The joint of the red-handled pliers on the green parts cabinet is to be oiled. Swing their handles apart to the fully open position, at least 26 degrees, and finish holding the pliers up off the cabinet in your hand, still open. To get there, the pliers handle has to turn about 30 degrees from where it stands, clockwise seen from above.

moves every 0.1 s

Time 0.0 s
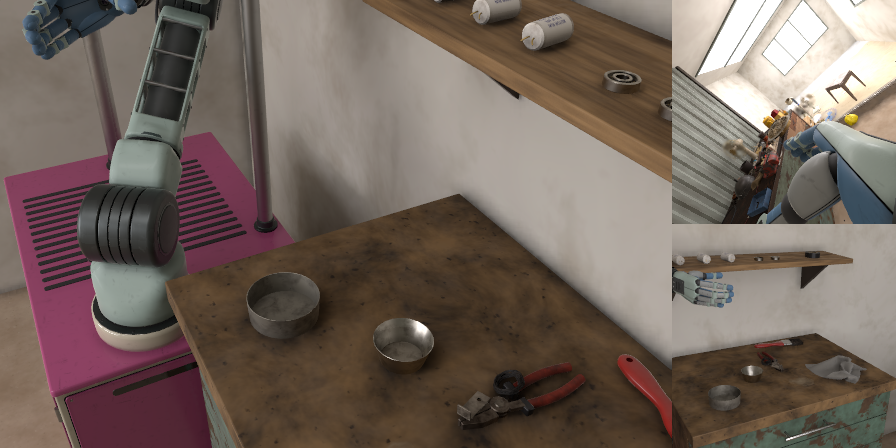C536 R436561430532503405406512469080t513490603i518589604m503590605r489590602l476588586e436601577

hold
Rm500499500
Ri498500500m500484499r500491501l500498501
Ri496500500m500463488r500464495l502480506
Ri496500500m501453468r502446473l505455497
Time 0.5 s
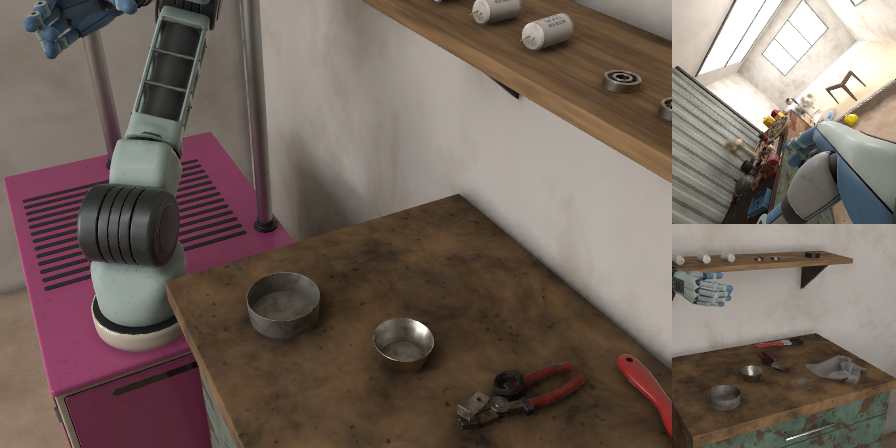C536 R436561430532503405406512469073t513490603i515589604m503562600r489566601l477576590e436601577

Ri497500500m502464463r502456456l506448473
Rm502484473l504466460
Rm501496488
Rm500498494l500500488
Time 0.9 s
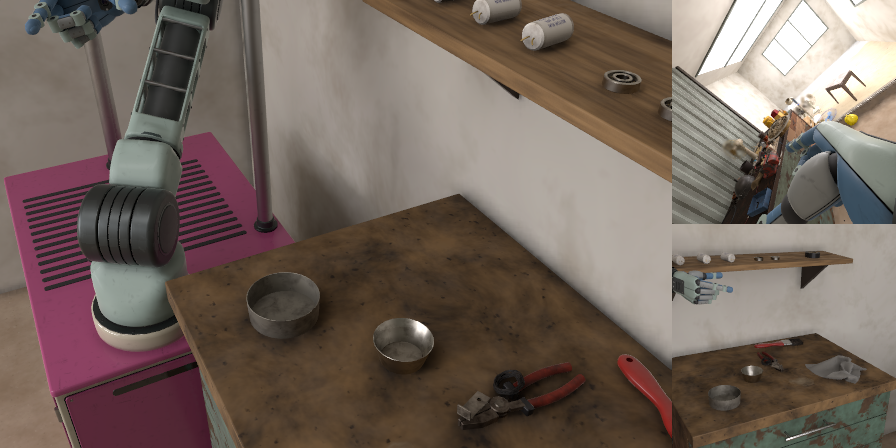C536 R436561430532503405406512469061t513489603i513589604m505537566r491533560l482532553e436601577

Rt500501500m500499496r500501495l500501496
R498501501500498501500t500509501i500492501m500500497r500501496
R494504502500495502500t500513501i500489501
R490508504500491503500t500515501i500487501
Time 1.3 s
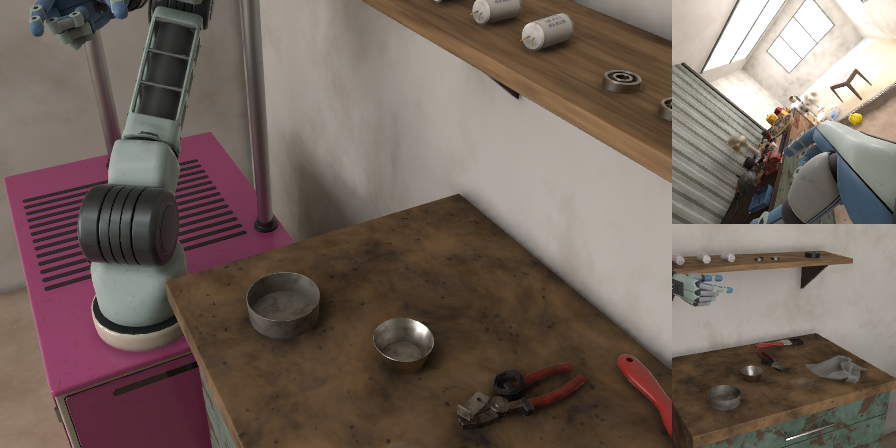C536 R435562431537504407407510464046t513499604i513579605m505537562r491534556l482533551e433601578

R488512504500488504500t500506501i500494501l500500499
R490517501501484506500t501521499i501478499m500500498r500500498l501500498
R494521497501481508500t500503500i500497500m499500500r501500500l501500500
R502521493501480511500t501519497i501483498m500500499r500500499l500500499
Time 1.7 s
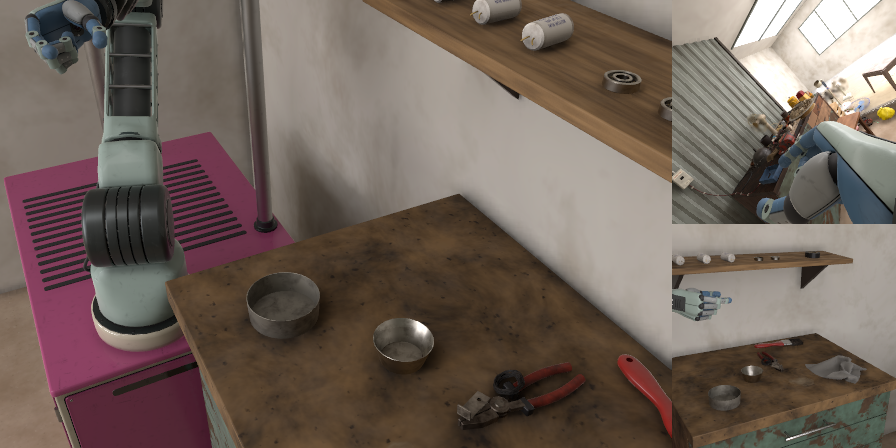C536 R432570431558510419419501442026t513513605i513566606m505537562r492534555l482533550e407603580

R512520491500480513500t499494500i499507500m500500501r500500501l500500501
R522517490500481515500e443487475
R531512489499484517500e459480472
R539508488498486519500t500495500
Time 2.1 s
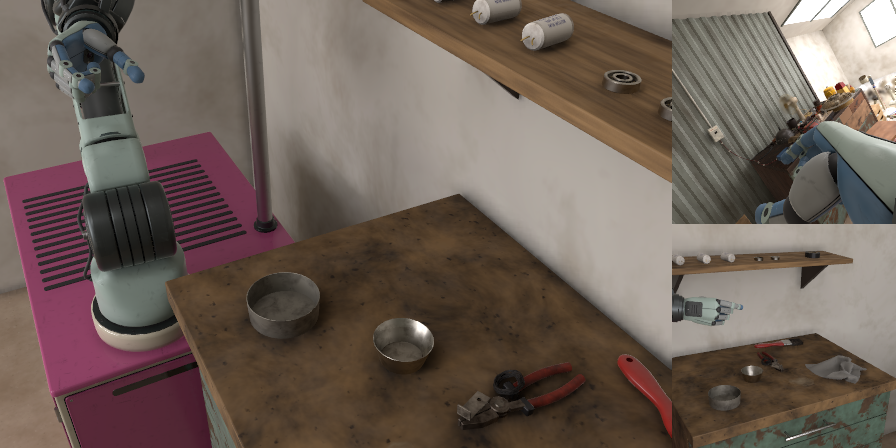C536 R444577426573525437439483423032t512509605i513570606m505537562r492534555l482533550e384597570

R545505487497487520500
R548506486496488521500
R549510486496488521500
R546515487496487519500
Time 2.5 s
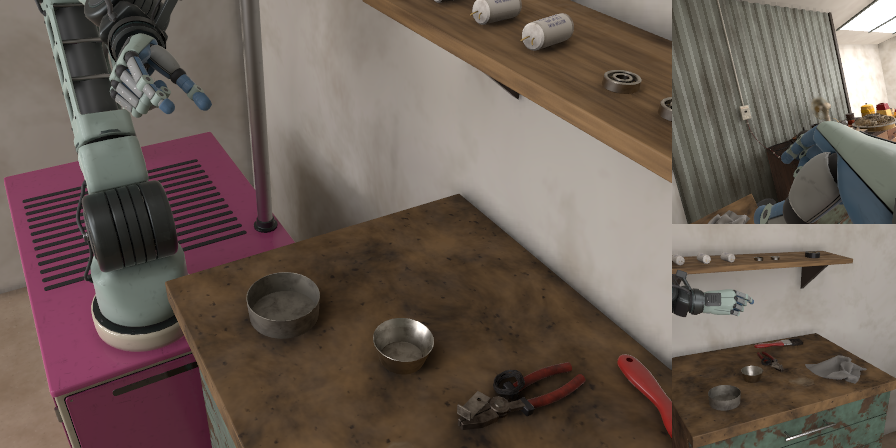C536 R464582421572546448462463415033t513508605i513571606m505537562r492534555l482533550e385583558

R543520488495485518500
R540524490494485518500
R538526492493485517500
R536527493493484517500
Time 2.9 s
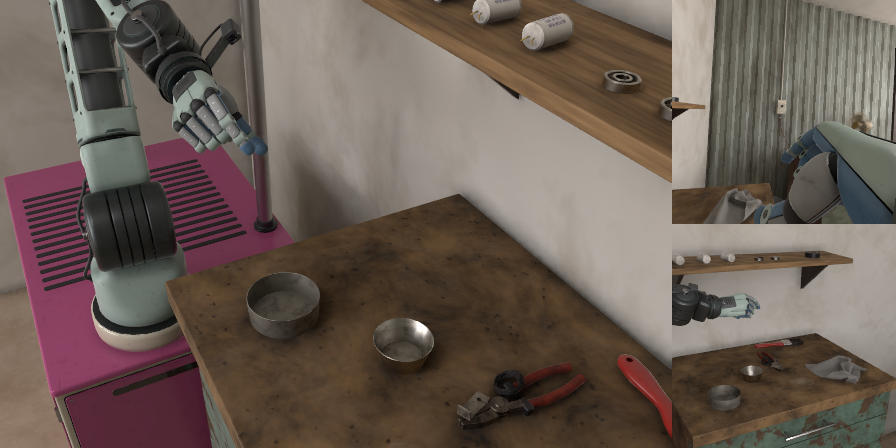C536 R482593416568560459494449414033t513508605i513571606m505537562r492534555l482533550e395572547

R536528494492484517500
R536529495492485517500e549485488
R537529494492486517500e550486485
R538528493491485517500e546486479
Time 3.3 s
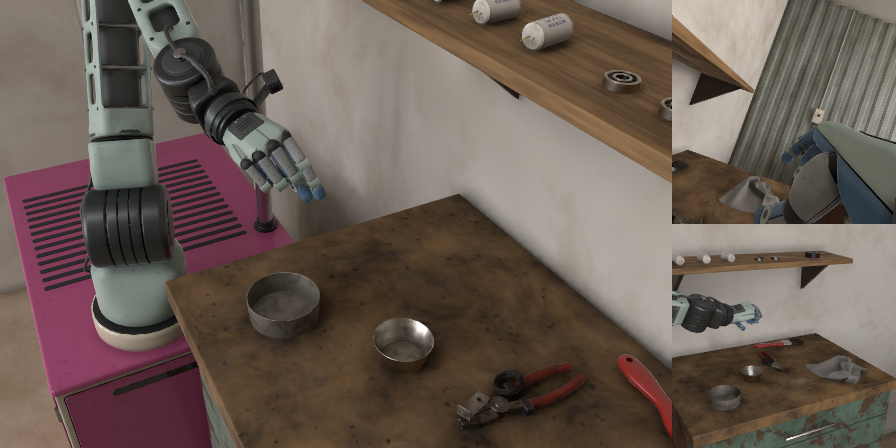C536 R498607414559573465527442423033t513508605i513571606m505537562r492534555l482533550e414565540

R540528492491485517500e541486473
R541528492491486517500e537486468
R541529492491486517500e533486464
R541529492491485516500e530487461
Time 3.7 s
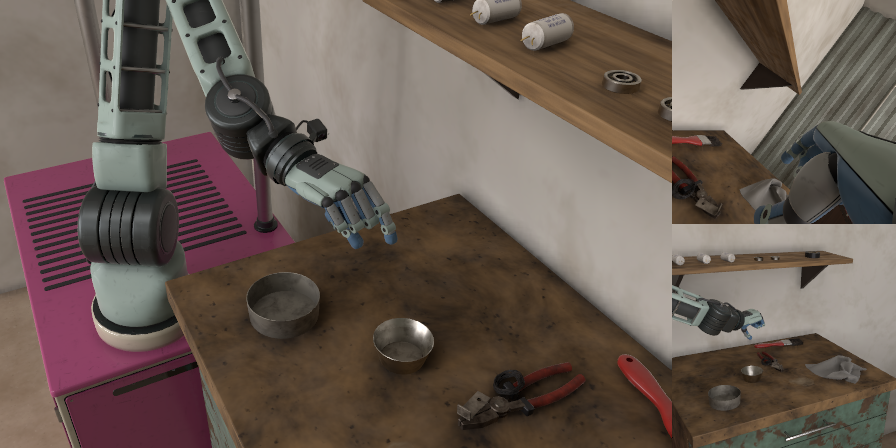C536 R516620410545582466557444441033t513508605i513571606m505537562r492534555l482533550e431559527

R541530492491485516500e527488457
R539530493491485515500e524489455
R537530493491485514500e520491453
R533528495491485513500e515492453
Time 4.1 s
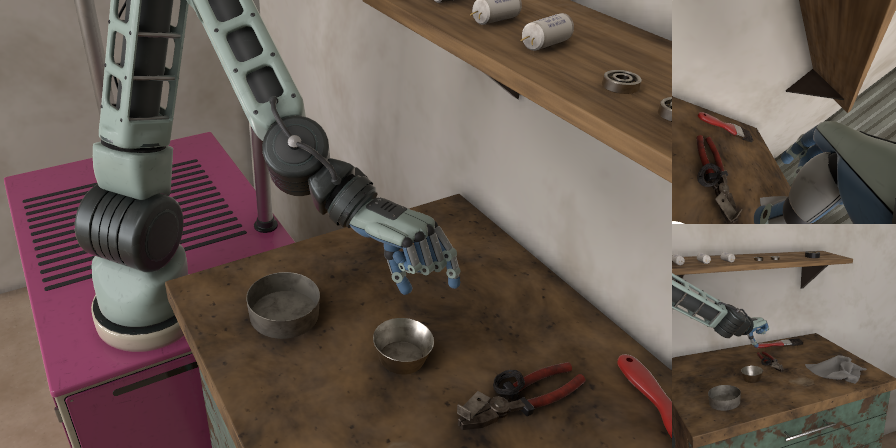C536 R532634406534586463580453464033t513508605i513571606m505537562r492534555l482533550e441554508

R527524497492487511500e515496463
R523520498493488509500e524502480
R524522498492487509500e543512497
R528527497491485511500e556519503
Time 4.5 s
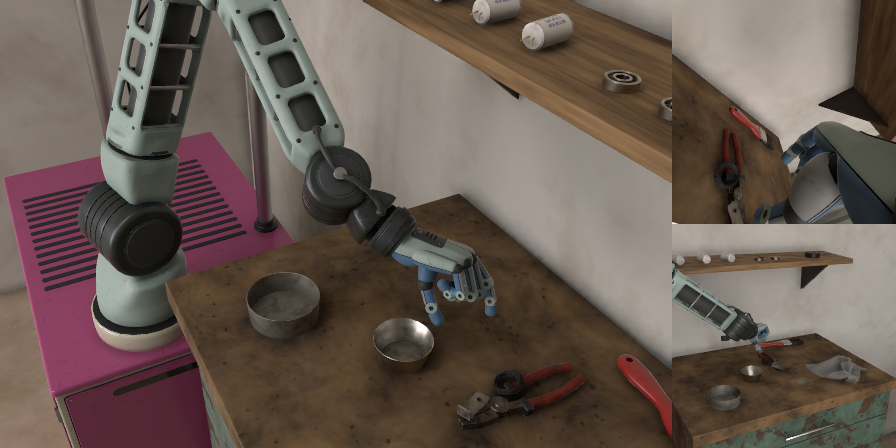C536 R543644405528586458592463486033t513508605i513571606m505537562r492534555l482533550e453556498

R528529497492485512500e554521501
R523526497493487510500e544519498
R517519497495490507500
R512513498497493504500
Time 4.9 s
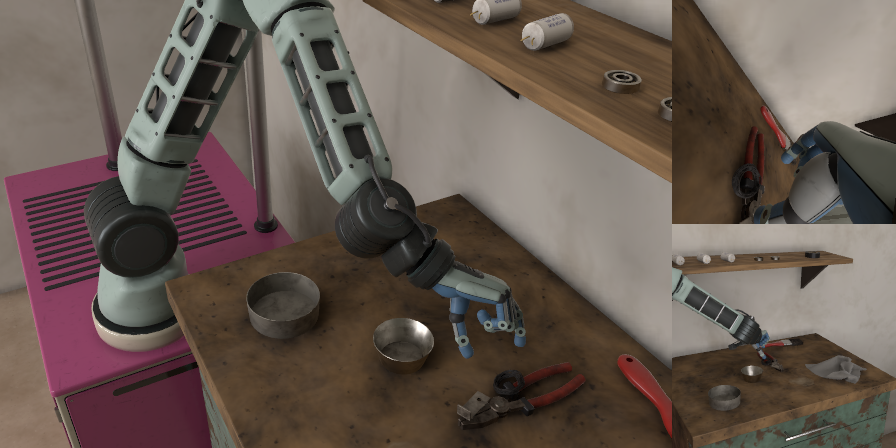C536 R553655403524586455597476506033t513508605i513571606m505537562r492534555l482533550e473564498

R507506499498496502500
R502502500499498501500
R500499501
hold
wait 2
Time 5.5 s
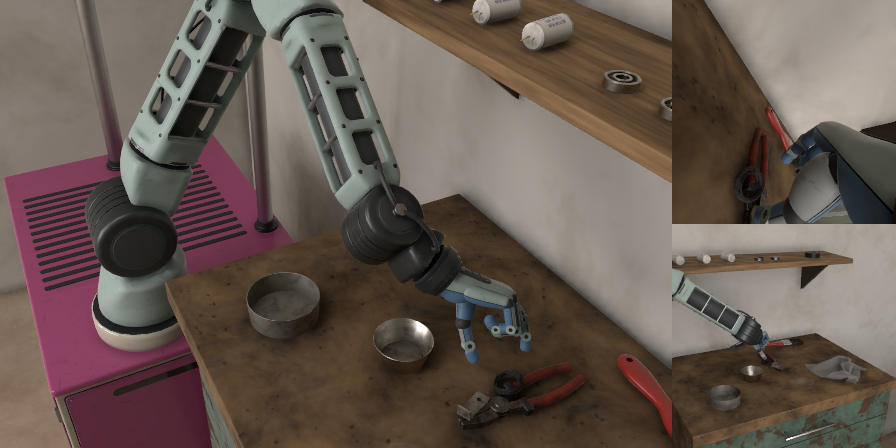C536 R554656403524586455597478509033t513508605i513571606m505537562r492534555l482533550e476566497

hold
R499498501
hold
R499498501
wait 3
R500501500
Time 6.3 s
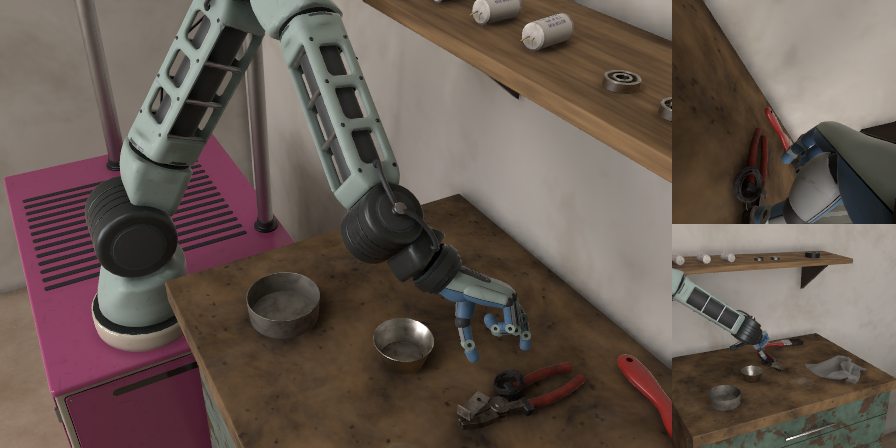C536 R554656403524586455597478509033t513508605i513571606m505537562r492534555l482533550e476565497

R500503499
R501504499
R501504499
R501503499
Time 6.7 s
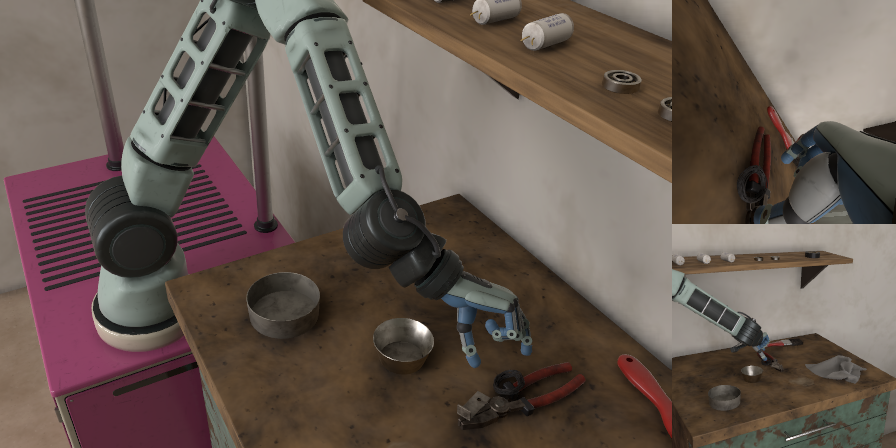C536 R555658402524586455597478509033t513508605i513571606m505537562r492534555l482533550e478567497

R501503499
R501504500
R501504500
R501504499
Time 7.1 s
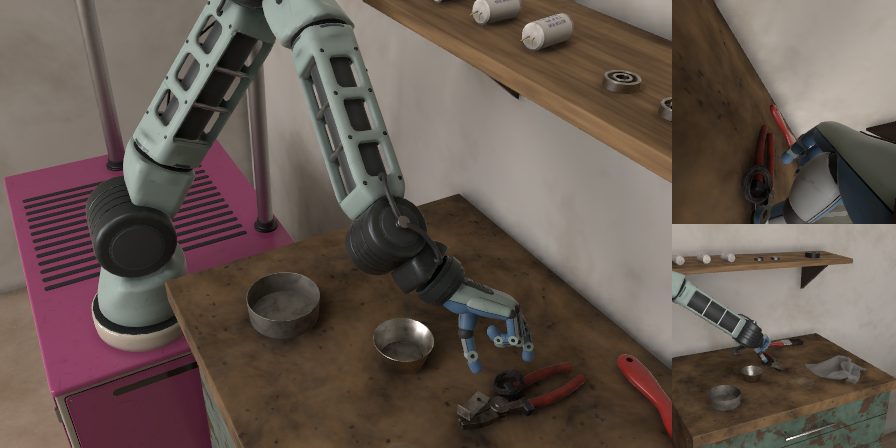C536 R555660402524586455597478509033t513508605i513571606m505537562r492534555l482533550e481568497

R502503499
R502503499
R501504499
R501504499
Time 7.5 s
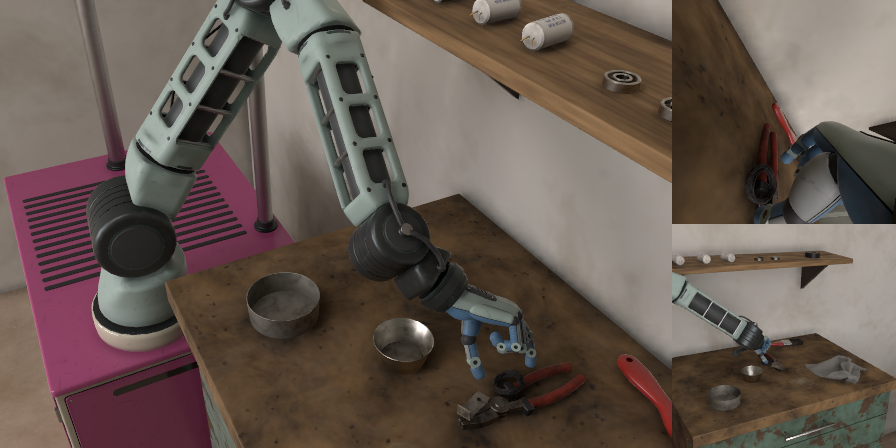C536 R556662401524586455597477509033t513508605i513571606m505537562r492534555l482533550e484570497

R501504500
R500504500
R500504500
R500504500
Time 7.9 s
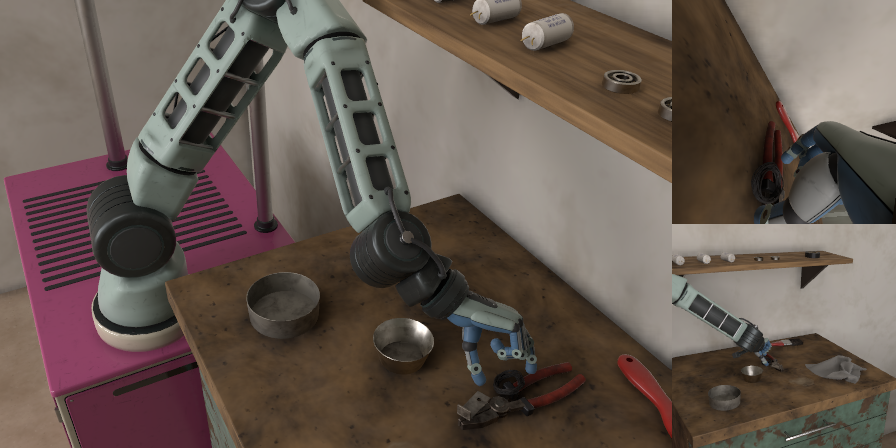C536 R557665401524586455597477509033t513508605i513571606m505537562r492534555l482533550e486572497

R499504501
R499504501
R499504500
hold
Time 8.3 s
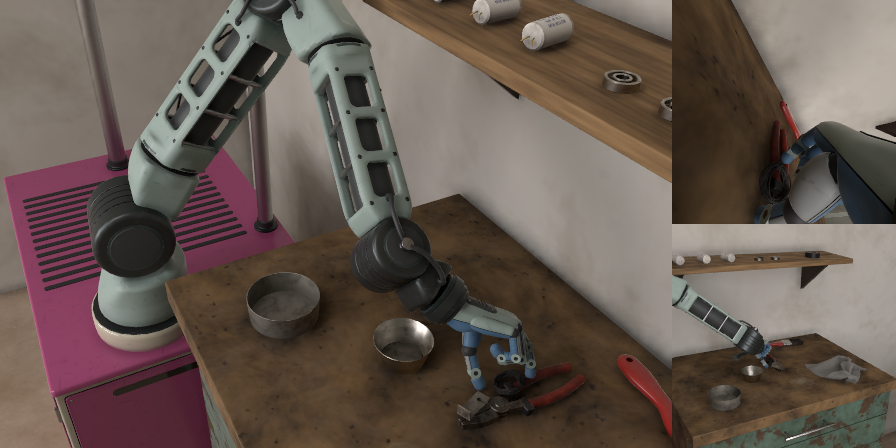C536 R557667401524586455597478509033t512508605i513571606m505537562r492534555l482533550e488573497

R499498501
hold
R500499500
hold
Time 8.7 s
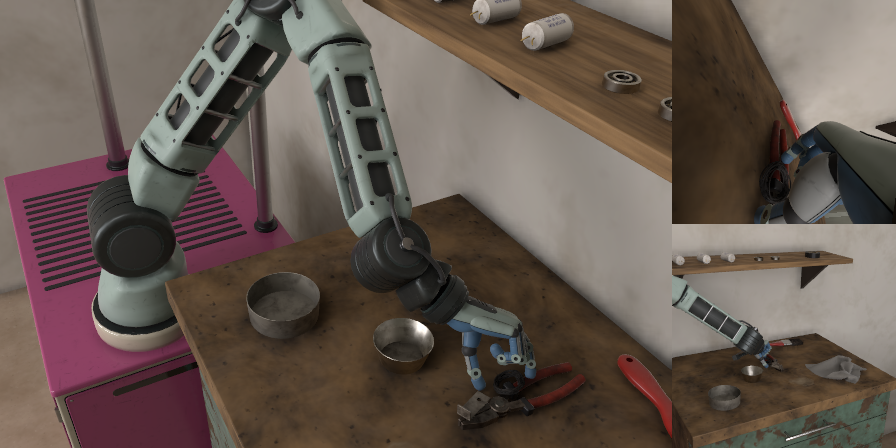C536 R557667401524586455597478509033t512508605i513571606m505537562r492534555l482533550e488573497

hold
hold
R503498496t500504500i500497500
R505498493t500505500i500496500
R504499495i500496500
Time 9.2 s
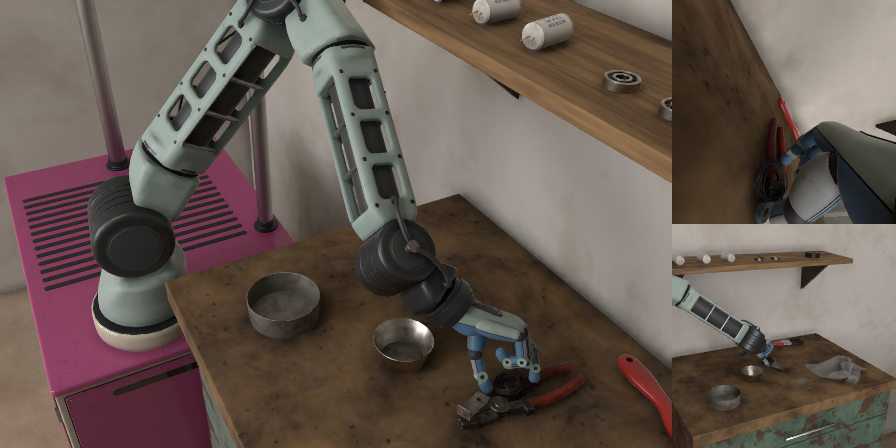C536 R558667399524586455597478509029t512511605i513568606m505537562r492534555l482533550e489574496

R501499499t500504500i500495500
Rt500504500i500495500
Rt500504500i500495500
Rt500504500i500494500
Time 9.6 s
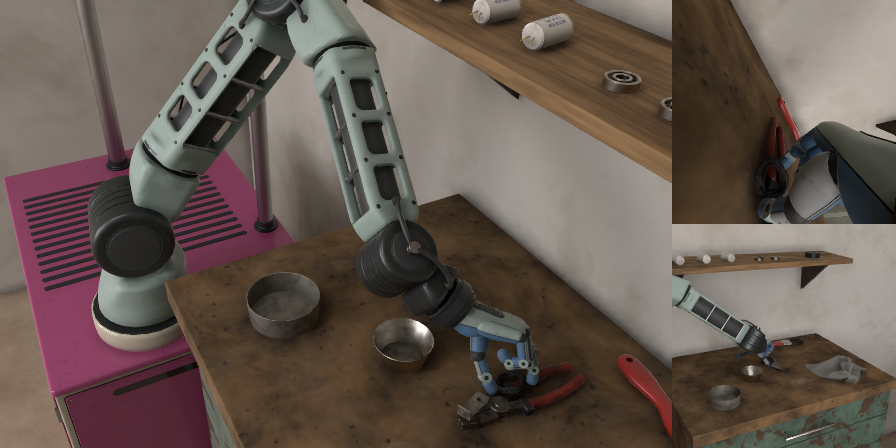C536 R559667398524586455597478509023t512514605i513563606m505537562r492534555l482533550e489574496

Rt500499500i500497500
Rt501504499i501495499m500500499r500500499l500500499
Rt501505499m500500498r500500498l500500498
Rt501507499i500496499m500500497
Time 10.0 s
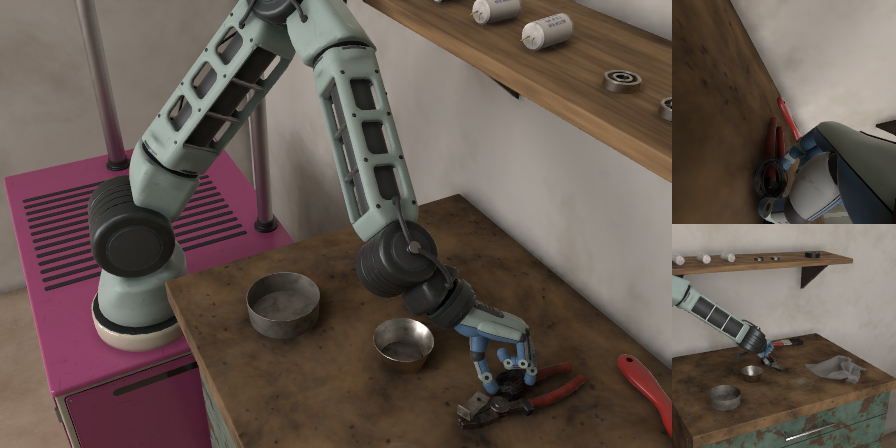C536 R558667398524586455597478509021t512515604i513561605m505537561r492534554l482533549e489574496

Rr500500497l501500498
Ri500496500m500500497l501500498
R500498501
R499493501r500501498l500501499
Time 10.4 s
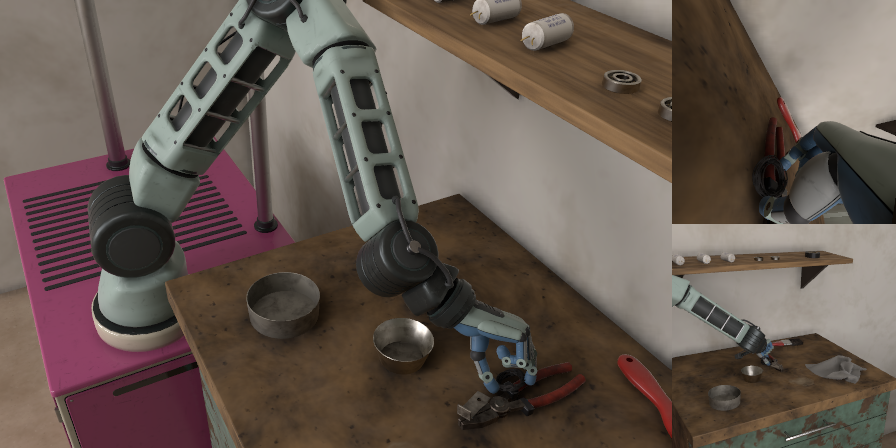C536 R559666399524586455597478509019t512517604i513560606m505537558r492534552l483533547e489574496

R497489501501499501500t501506500i501495499m500500499l500501499
R494491502502498504500t500505500i500494499
R491495504504496508500i500496499
R488498506506495510500t500502500i500497500
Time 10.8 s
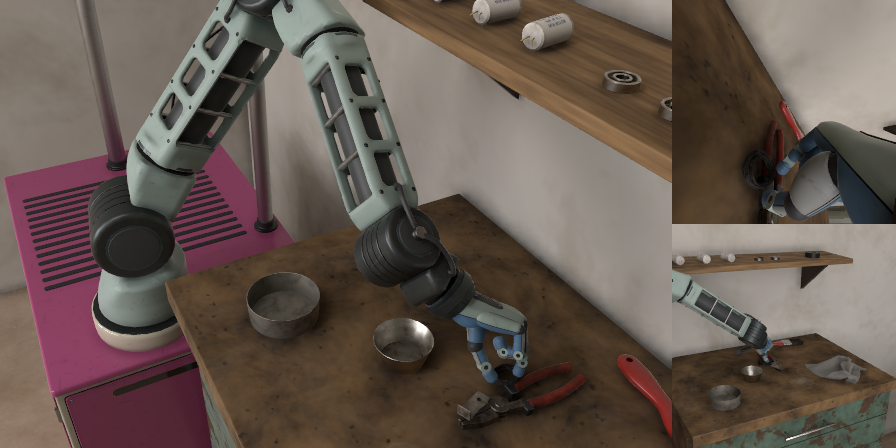C536 R556664400519590460598485512010t513523604i513554604m505537557r492535551l482534546e484570494

R486500505506495511500t500503501i500498501m500500506r500499505l500499504
R491500503504497507500
Rt500504500i500497500
Rt499506500i500495500
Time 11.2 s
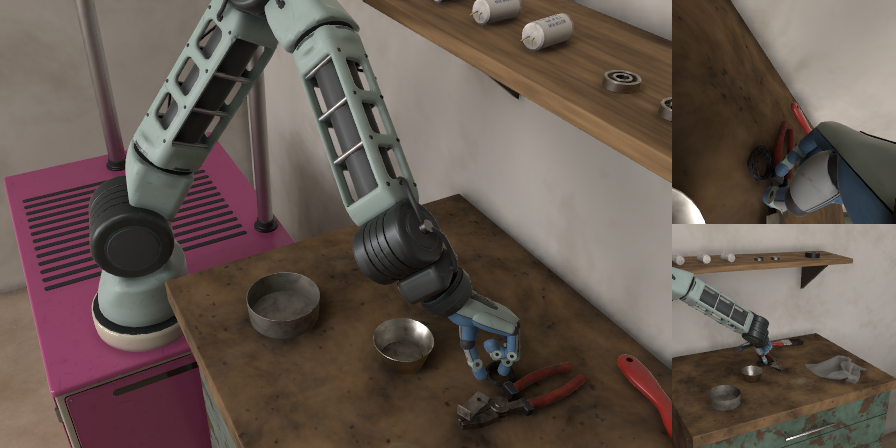C536 R553664401512593465599493515006t513526605i513552605m505537563r492534555l482533550e482568491

Rt499506500i500495500
Rt500505500i501495500
Rt500506500i501494500
Rt500494500i499505500
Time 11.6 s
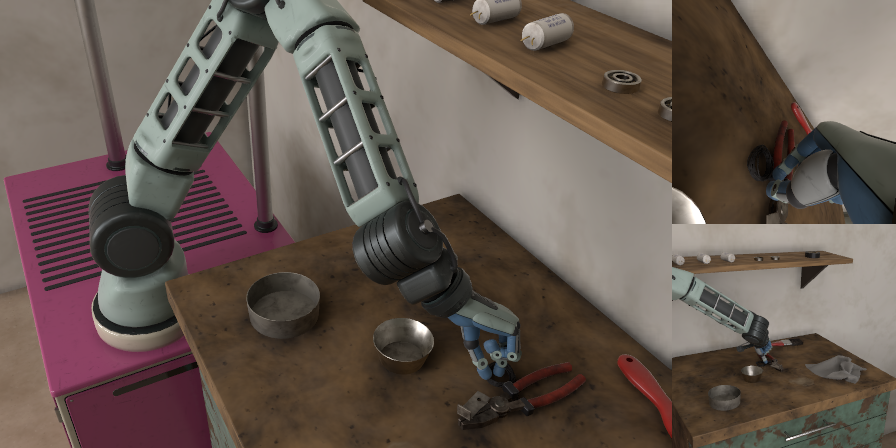C536 R553664401512593465599493515000t513532605i514546606m505537563r492534556l482533550e482568491

Rt500485500i499516500
Rt500476499i499524499
Rt500480499i499520499
hold
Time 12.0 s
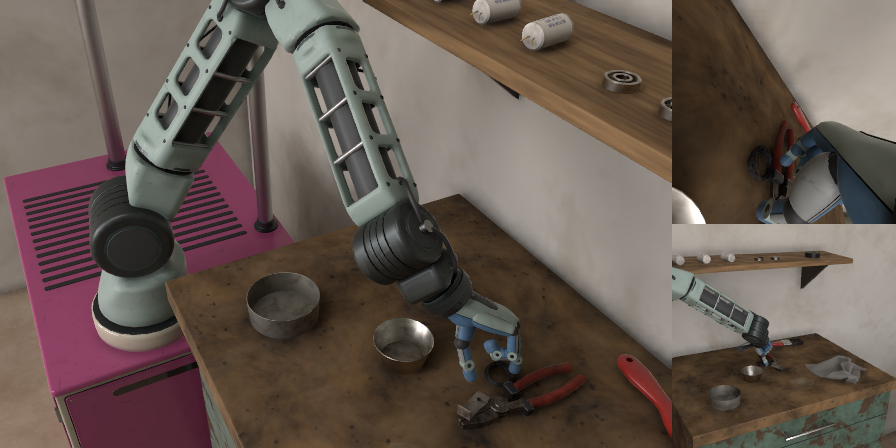C536 R553664401512593465599493515030t512510604i512569605m505537563r492534556l482533550e482568491

Rt500495500
hold
hold
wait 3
R501498503500498501500
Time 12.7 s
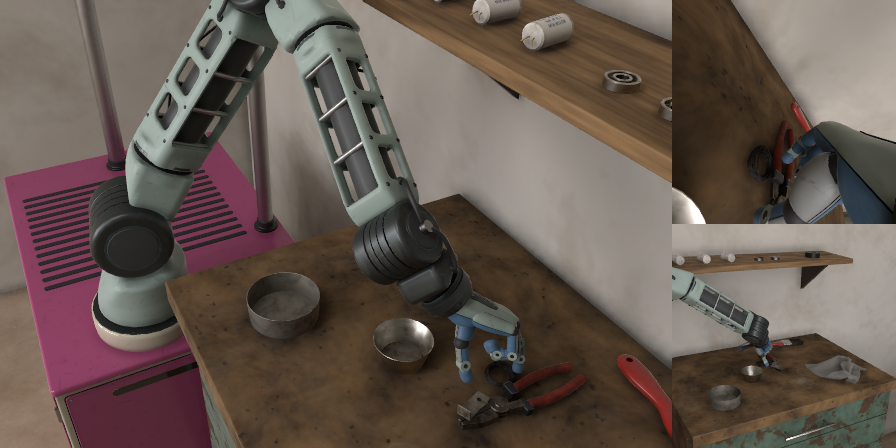C536 R553664401512593465599493515034t512507605i512571605m505537563r492534556l482533550e482568491

R502498504501497502500
R503499504502497503500
R503499504501497503500
R503498505501496502500
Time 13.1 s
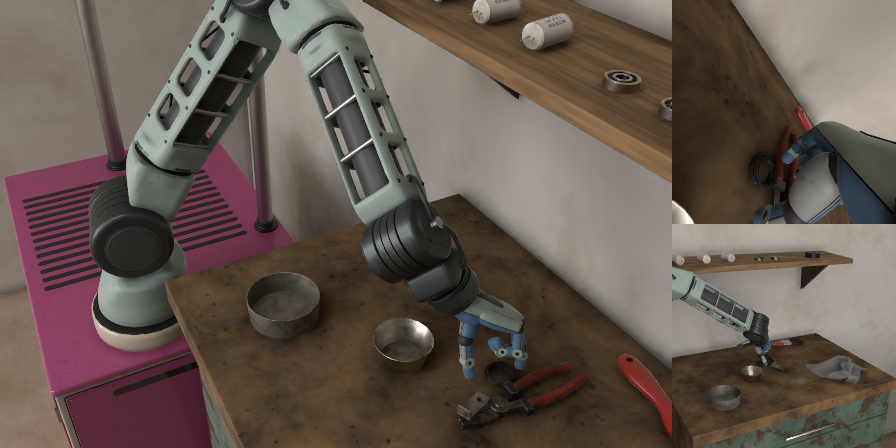C536 R554664403510594467598496520034t512507605i512571605m505537563r492534556l482533550e483569491

R503498505501496502500
R503499504502497503500
R503500504502497502500
R502502503501498501500
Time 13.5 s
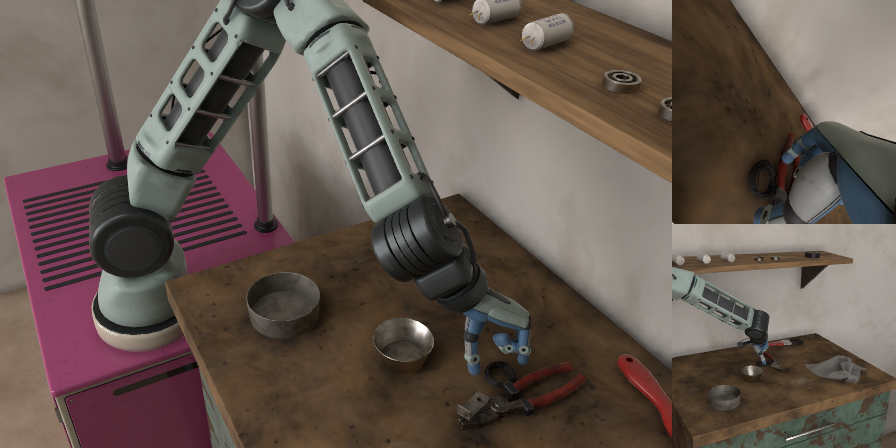C536 R555664404509595470597499525034t512507605i512571605m505537563r492534556l482533550e484570491

R501503503500499501500
R500503502500499501500
R500504501
R499504500
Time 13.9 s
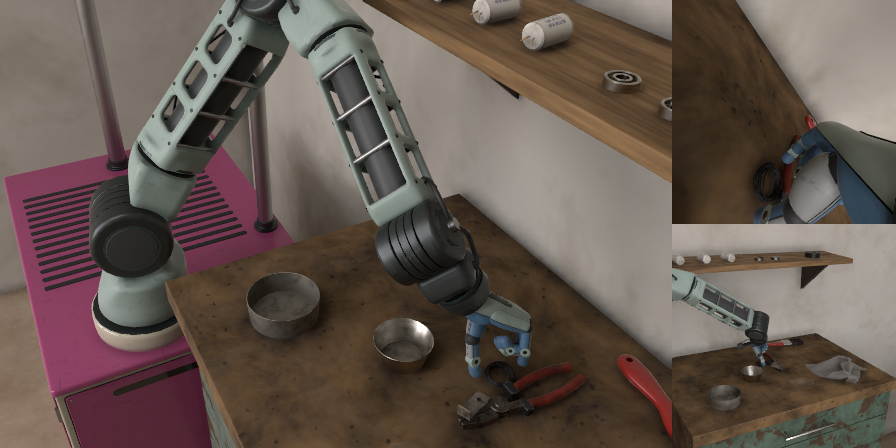C536 R556666405508595470597500526034t512507605i512571605m505537563r492534556l482533550e486571491

R499504500
R499504500
R499504501
R499504501
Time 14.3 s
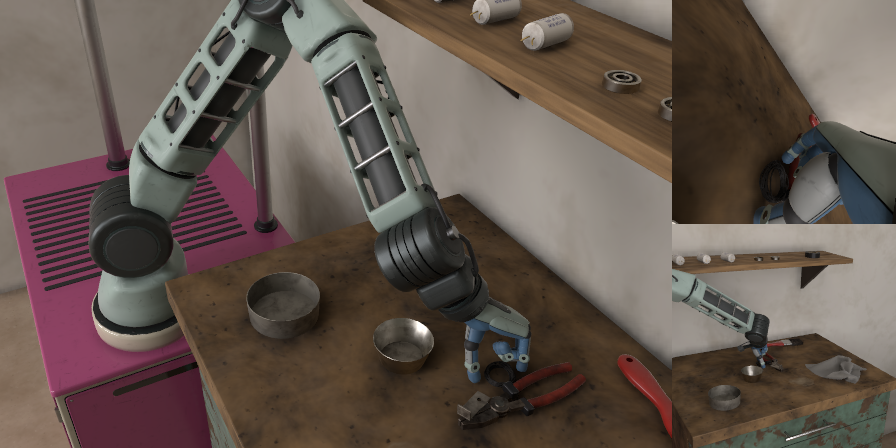C536 R556669405508595470597500526034t512507605i512571605m505537563r492534556l482533550e487572491

R500504500
R499499500
R499498500
hold
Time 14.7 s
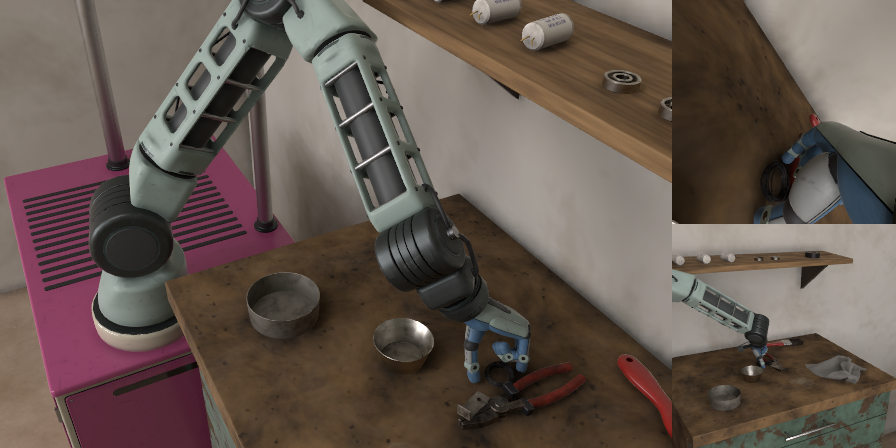C536 R556669405508595470597500526034t512507605i512571605m505537563r492534556l482533550e487572491

hold
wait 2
Rt500506500i500494501
R499498500
hold
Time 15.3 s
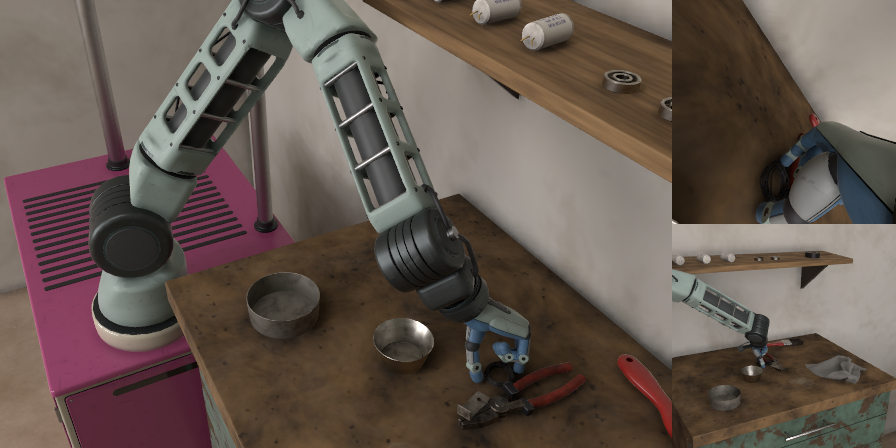C536 R556669405508595470597500526027t512512605i512567606m505537563r492534556l482533550e487572491

Rt500504500i500494500
R500498501t500503500i500493500
Rt500504500i500493500
Rt500502499i501496499
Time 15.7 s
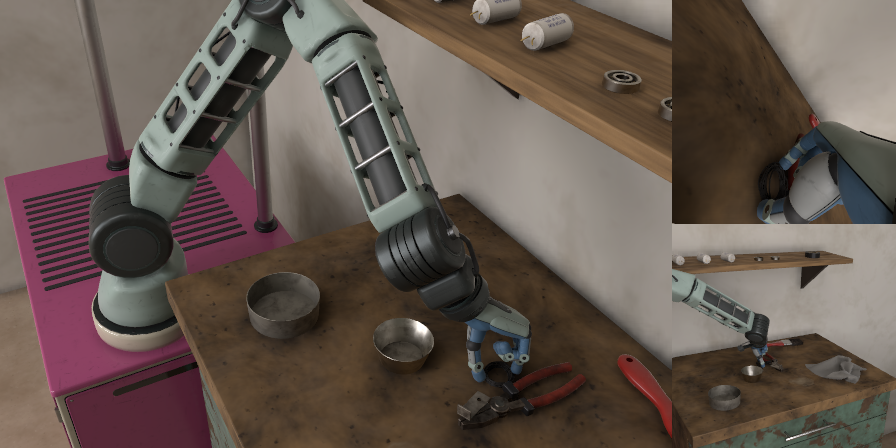C536 R556668405508595470597500526024t512513605i512562606m505537563r492534556l482533550e487572491

Rt500507499i501493498m500500498r500500498l500500499
Rt500508499i501492498m500500497l501500498
Rt501509499r500500497
Rm500500497l501500498
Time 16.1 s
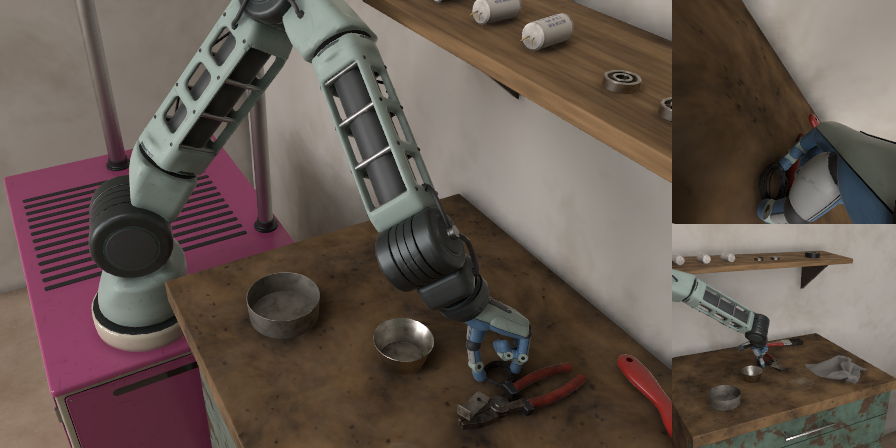C536 R556668405508595470597500526023t513514604i512561605m505537560r492534553l483533548e487572491

Rm500500497r500500498l500500498
Rr500500498l500500498
Rm500500497r500500498l500500498
R496495501
R492492500500501500500t500508499m500500498r500501498l500501498
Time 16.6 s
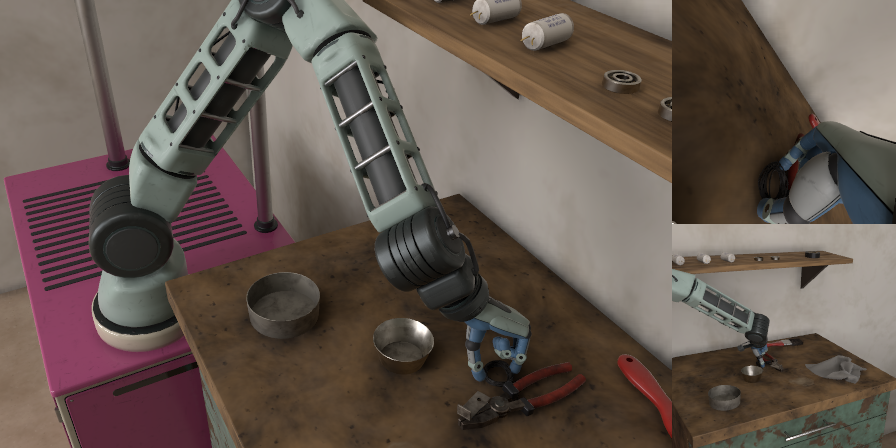C536 R556668405508595470597500526023t513514604i512561605m505537556r492533551l482533546e487572491

R487494498500503499500
R485497496500505499500
R487500495500504500500
R490502494500503501500m500501499r499501499l500501499
